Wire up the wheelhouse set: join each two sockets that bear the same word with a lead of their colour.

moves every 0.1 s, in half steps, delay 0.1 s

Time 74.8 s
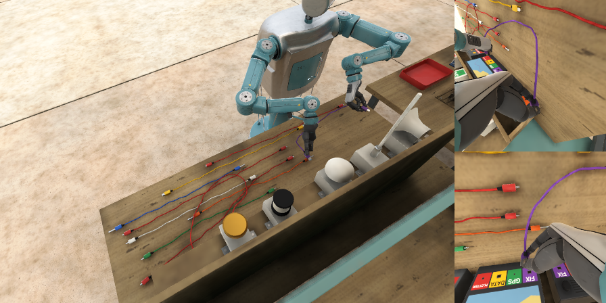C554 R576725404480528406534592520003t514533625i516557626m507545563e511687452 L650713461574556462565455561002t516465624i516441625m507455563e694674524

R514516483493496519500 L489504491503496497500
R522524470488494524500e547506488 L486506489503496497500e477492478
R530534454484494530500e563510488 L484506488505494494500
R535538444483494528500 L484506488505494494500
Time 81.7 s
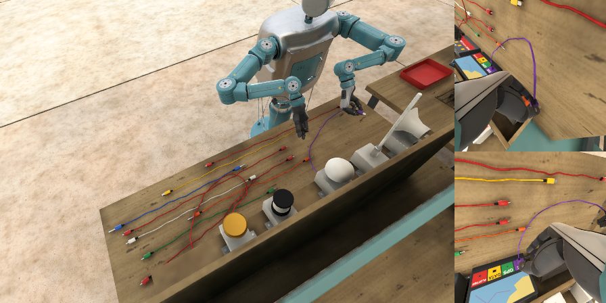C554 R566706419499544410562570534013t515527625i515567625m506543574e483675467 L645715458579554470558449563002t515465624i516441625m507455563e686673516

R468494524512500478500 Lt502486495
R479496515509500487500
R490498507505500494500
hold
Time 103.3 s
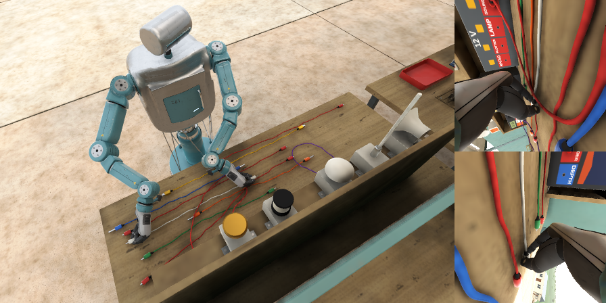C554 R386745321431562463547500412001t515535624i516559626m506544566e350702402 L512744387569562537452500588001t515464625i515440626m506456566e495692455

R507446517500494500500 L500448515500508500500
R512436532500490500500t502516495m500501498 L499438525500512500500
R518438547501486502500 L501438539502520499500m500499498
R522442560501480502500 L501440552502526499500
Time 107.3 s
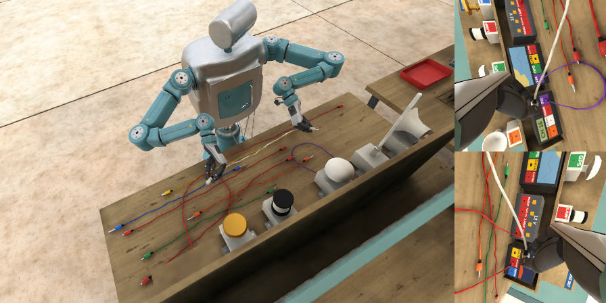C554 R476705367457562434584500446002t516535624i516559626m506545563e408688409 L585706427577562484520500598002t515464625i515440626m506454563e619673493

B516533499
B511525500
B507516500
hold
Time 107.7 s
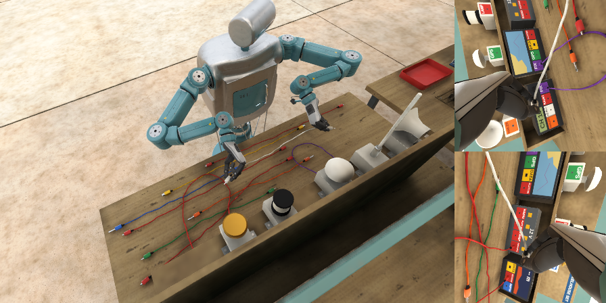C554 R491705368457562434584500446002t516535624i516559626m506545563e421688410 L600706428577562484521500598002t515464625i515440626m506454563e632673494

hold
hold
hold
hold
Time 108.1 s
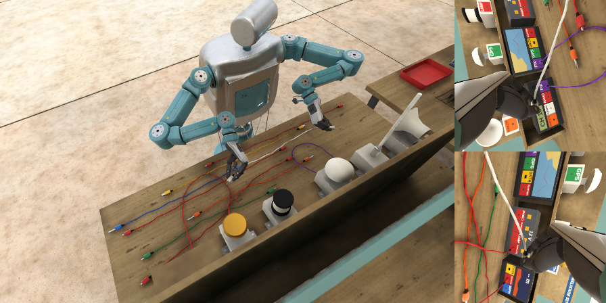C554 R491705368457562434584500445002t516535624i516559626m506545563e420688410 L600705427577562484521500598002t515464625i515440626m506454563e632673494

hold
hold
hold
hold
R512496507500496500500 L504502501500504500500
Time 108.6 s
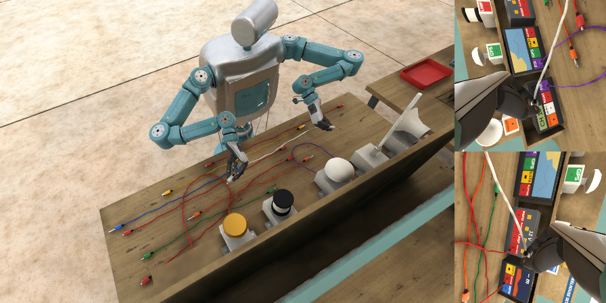C554 R491705368457562434584500446002t516535624i516559626m506545563e420688410 L600705427577562484521500598002t515464625i515440626m506454563e632673494

R529492512500490500500 L509506502501508502500
R553486524500484500500 L516512504501514504500
R572482533500478500500 L520516504501518504500
R585480539500474500500 L526518505501522504500
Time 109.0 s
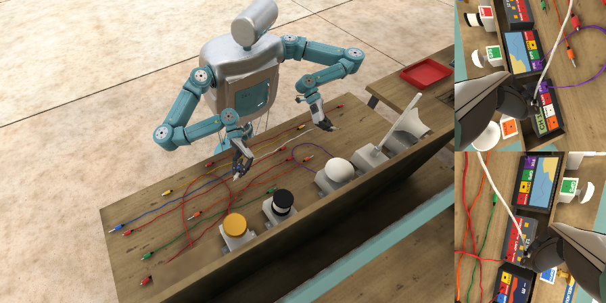C554 R501703372465562430589500455002t516535624i516559626m506545563e428690407 L603708428574563477530500596002t515464625i515440626m506454563e635674501

R589478540500472500500 L528518504502524506500
R592478542502470499500 L528520504504524507500
R591476540502470499500e571494479 L526520505504524507500
R591478540500472500500e571490481 L526520505504524507500
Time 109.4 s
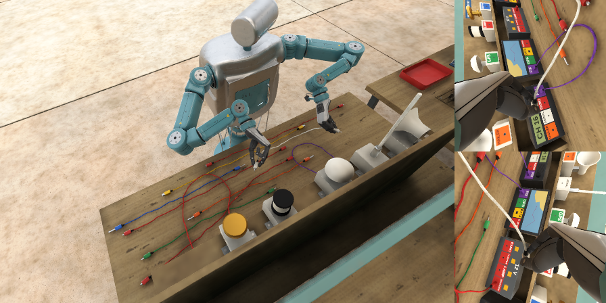C554 R521698381480562424597500475002t516535624i516559626m506545563e443690402 L608712428566567467546499589002t515464625i515440626m506454563e639674516

R589478540500472500500 L528518504504522507500
R589478540500472500500 L528518504504522507500
R589476538500472500500 L526520505504522507500
R591476540501474498500 L526520505504522507500
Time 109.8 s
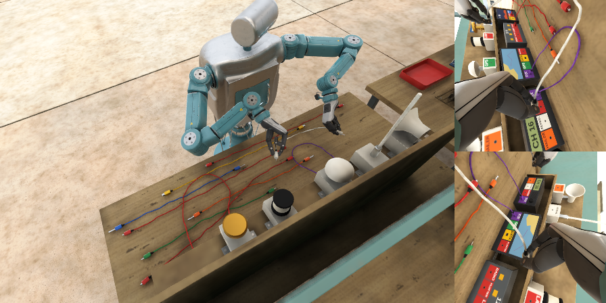C554 R541693390495562422600501495002t516535624i516559626m506545563e459688399 L614716429557571459560499580002t515464625i515440626m506454563e641674528

R591478540501474498500t502515495 L526518503504522505500
R591478538500474500500 L528518502503522503500
R589478538500474500500 L528518502503522503500
R589476538499474498500 L528520502501522502500
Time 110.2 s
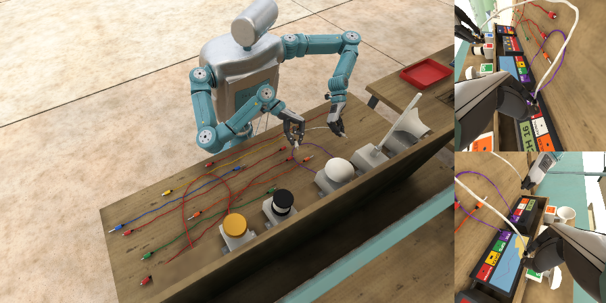C554 R561688398510563423599501513002t516535624i516559626m506545563e475685400 L619720429547574452572499569002t515464625i515440626m506454563e640673534

R590480536502474499500 L528520502498520501500
R589484526502474499500 L530524495497520497500
R589488513499474498500 L533526484494522495500
R586496495499474498500 L536530468492522494500
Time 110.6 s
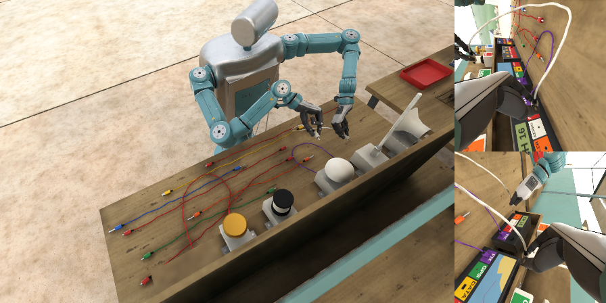C554 R581685404524563426595500532002t516535624i516559626m506545563e487682404 L625725428540572443582500558002t515464625i515440626m506454563e640672535

R584506479500476500500 L541534456489520493500
R580512466500480500500 L542538452489516493500
R572512462499484498500 L540536451490512495500
R552510470499490498500 L530526462491508497500
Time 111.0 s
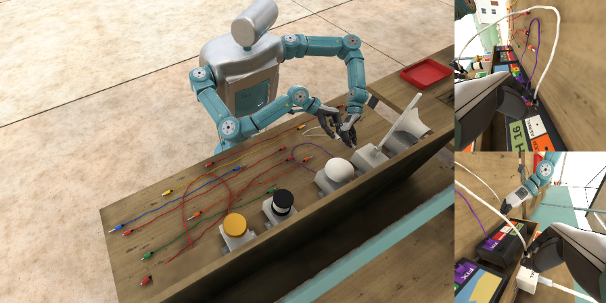C554 R598686399535563431589500545002t516535624i516559626m506545563e496681408 L634732417536566434588500548002t515464625i515440626m506454563e640678527

R532508480499494498500 L518516476493506498500
R514504490 L507506489
L501502498499500498500
R499500498
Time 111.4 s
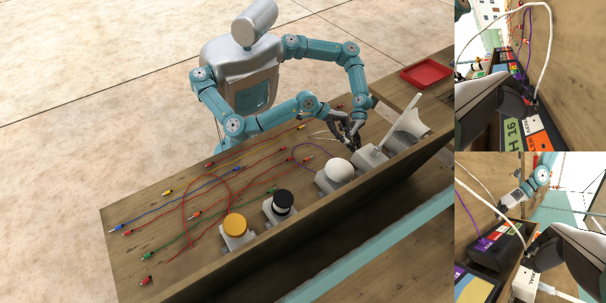C554 R603687396537563432588500548002t516535624i516559626m506545563e498680409 L637734414535564431589501546002t515464625i515440626m506454563e640682525

hold
L500500500
hold
R501500496 L501500496
R505500490 L503500491
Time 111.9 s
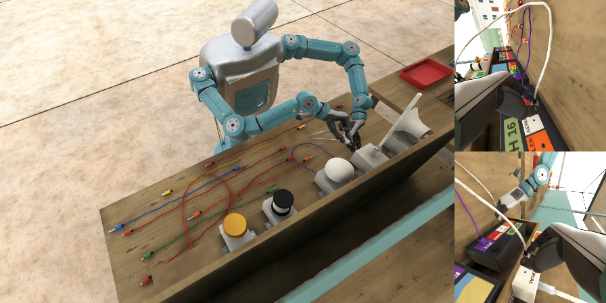C554 R603687396537563431588500548002t516535624i516559626m506545563e498680409 L637734414535564431589500546002t515464625i515440626m506454563e640682524

R509500481 L509500481500502500500e498498480
R515500473502500501500 L515500473e497502470
R516500468 L516498468
R515500473 L515500473
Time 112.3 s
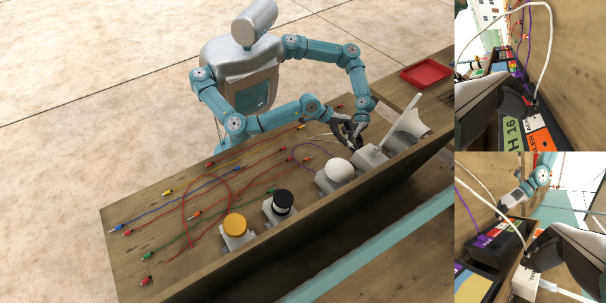C554 R605688390537564432588500548002t516535624i516559626m506545563e500679410 L639734409535564431589500545002t515464625i515440626m506454563e639683519

R512500476e505484503 L514498477
R508500479e502482501 L511498482
R506500484e502484499 L508500485
R505500488e502488499 L507500489
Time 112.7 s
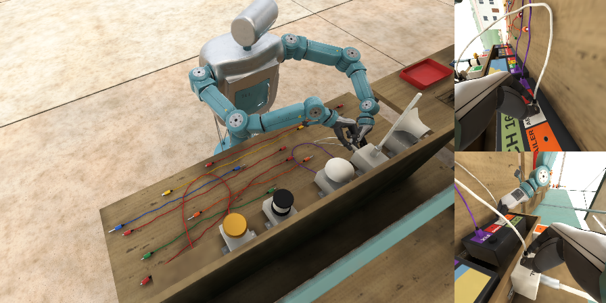C554 R607687387537564432588500548002t516535624i516559626m506545563e501675411 L641734405535564431589500545002t515464625i515440626m506454563e638684515

R503502489e499490498 L506500492
L506498492
hold
hold
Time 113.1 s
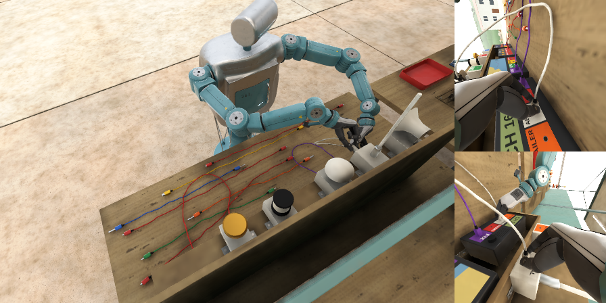C554 R608687386537564432588500548002t516535624i516559626m506545563e501674410 L642734405534564431589500545002t516464625i515440626m506454563e638684514

hold
hold
R500502494500500500500t503523491i504475489m500500501 L507500494499502498500t501473489i505528488m500501501
R500502494500498500500t504531486i506468484 L508498493499506498500t503466484i507535483
R501502489500496500500t504531485i506468483 L508500491500506500500t503465483i507536482
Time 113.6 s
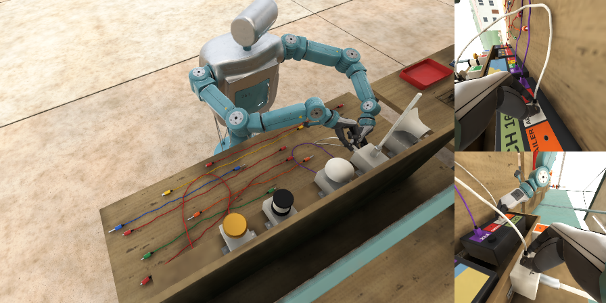C554 R608687386538564433587500549001t517535624i516558625m506544563e501674410 L642734404533564430590500543001t516463625i516440626m506455563e638685514

R502502487t504532485m500501499 L507500489500504500500m500500499
R504502484500498500500 L509500487500504500500
R503502482500496500500e500490500 L511500486
R502504479e495486497 L514500483498502499500
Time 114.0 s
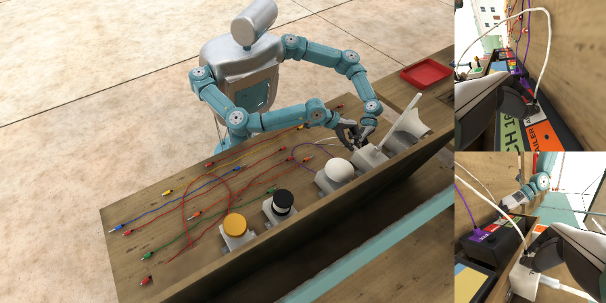C554 R608687385540564434586500552001t519535624i516558625m507545562e501673410 L642734404530564430592500540000t516463625i516440626m506455563e637686512

R503504476498498501500e499486498 L515500481498504499500
R505504474498498501500t500531485 L517500480
R504506472500498500500 L517500478499502498500
R502506472
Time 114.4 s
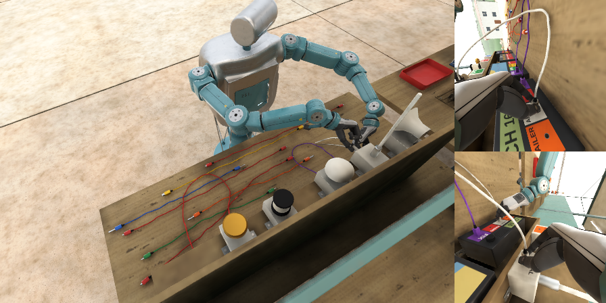C554 R609687384542564435584500554001t521535624i516558625m507545562e501672410 L643734403528564429593500536000t518462624i516440627m506455562e636687510

hold
R500504479498502501500 L512500486
hold
hold
R502504485500506500500t499517494i503483494 L509502489498492499500t500482494i503520493
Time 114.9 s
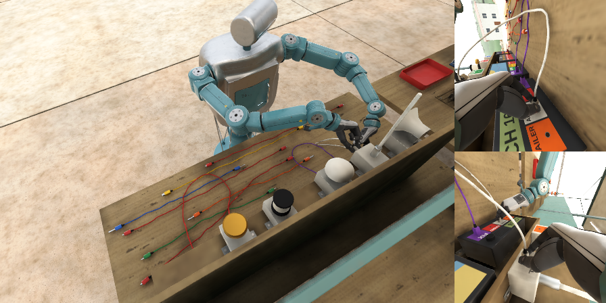C554 R609687384542564436584500555001t521536624i516558625m507545562e502672410 L643734402528564429593500536000t518462624i516439627m506455562e636687509

R503504489500512500500t500499500i500499500 L504502493498486499500t499500500i500501500
R502504491498512501500i500501500 L502502493499484498500t500501500i500499500
R500504494498510501500t500499500i500501500e500488500 L501502496500488500500t500501500i499499500
R499504498t499499500i499501500 L498502499t500502499i500499499
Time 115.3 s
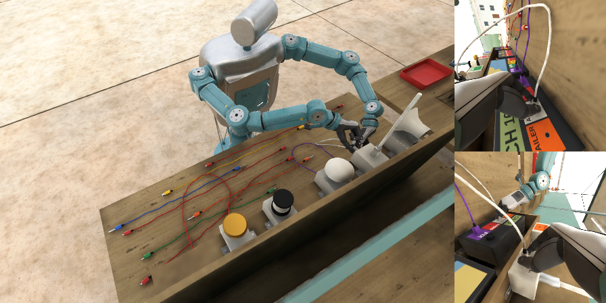C554 R609687383538563433587500549004t522534624i516560626m507545562e502670410 L643734402534564431590499543003t518464625i516437627m506455562e637685511

R499500502t499497500i499501500e497486497 L497498503500498500500t500502499i500498499
R494496508t497493500i499505499m500499504 L496494507t498508499i499494498m500501504
R488490514t496495500i500506499m500500505 L492486517t497509500i499495499
R472482525500502500500t496497500i500504500m500499504 L485472534500498500500t497506500i499498499m500501508
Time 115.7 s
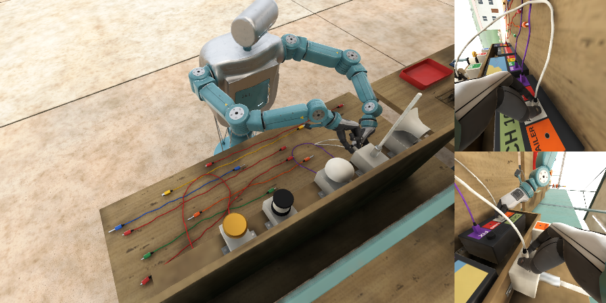C554 R608687384537563432588500548010t520529624i515564625m507545564e500668409 L643733403535564431589500545009t517469624i516434625m506456564e638684514

R456480536500504500500t497499500m500498505 L478462546500496500500i500501500
R436488536500506500500t498499500m500498505 L477456555500494500500
R420502532501506502500m500500503 L476454559500494500500m500499503e509452566
R409512529501506502500t499500500m500500502 L475454564500492500500m500500502
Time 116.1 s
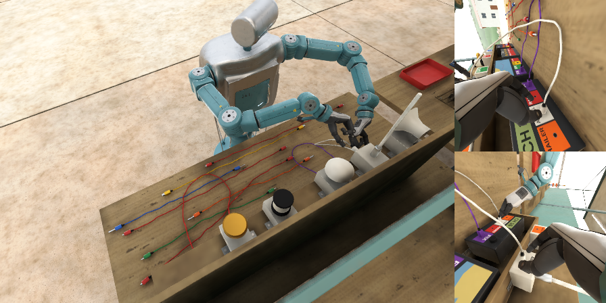C554 R597684391535563431589500545012t516527624i515567626m507543571e489669403 L638725413537564433588499548014t515473624i515433625m506457571e640675526

R402516529500508500500m500500502e424528475 L474454566500490500500m500500502
R400520528502510499500 L474454566501490502500m500500502
R399520526502510501500m500500502 L477454563501490502500
R397518520501510502500 L480458560500490500500
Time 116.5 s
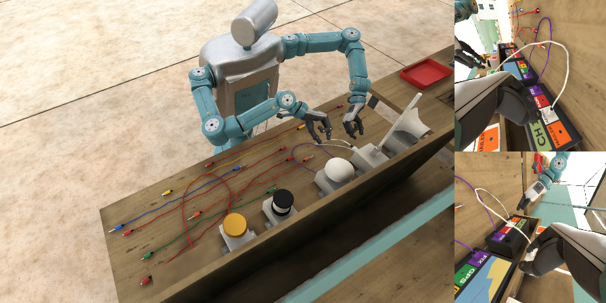C554 R576687397531563429592499540012t516527624i515567626m507543573e472674398 L633715427542564435584500554014t515473624i515433625m506457573e640669542

R398514514501510502500m500501502 L482462553500490500500
R398510501501510502500 L487468541500488500500
R398506487501510502500 L495476531500488500500
R398502474501510502500 L501482523500488500500
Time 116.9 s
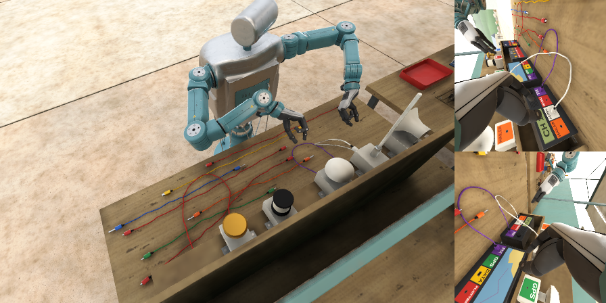C554 R555690399526563427594500533013t516527624i515567626m507544574e453676398 L630708438547563439579499561014t515473624i515433625m506457574e637669552

R400498467501510502500e396492516 L503486518500488500500
R404498464501510502500e394488523 L505486515500488500500
R405496460500512500500 L506486515500488500500
R404498458500512500500 L506486515500488500500
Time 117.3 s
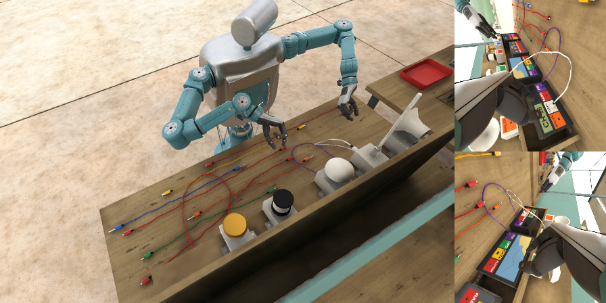C554 R533689391521563425596500527013t516527624i515567626m507544575e431674402 L631704442553563443574500567014t515473624i515433625m506457574e636669555

R404498458500510500500 L506488515500488500500
R403496460501510502500 L506488515500488500500
R401496463501512502500 L506488515500488500500
R399498468500512500500 L505488515500488500500
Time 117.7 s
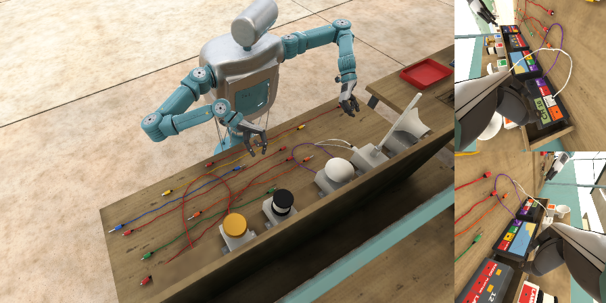C554 R512689383514563424598500519013t516527624i515567626m507544575e410672415 L632702445557563448567500574014t515473624i515433625m506457574e635669558

R398498472500510500500 L504488513500488500500
R397496476500510500500 L504486513500488500500
R404496480500510500500 L506488513500488500500
R427498486500508500500 L505492511500492500500
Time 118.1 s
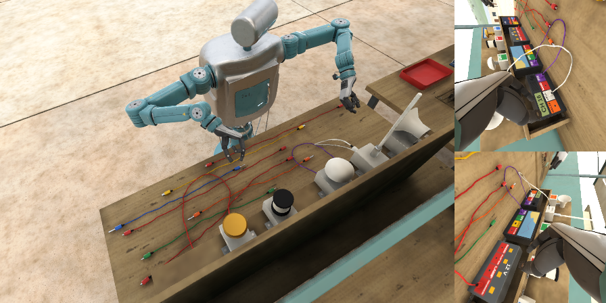C554 R490688377509563423599500511013t516527624i515567626m507544575e394667433 L634699448562563453561500579014t515473624i515433625m506457574e634669559

R453498491 L504496505502496499500
R477500494501502502500
L500500500
hold
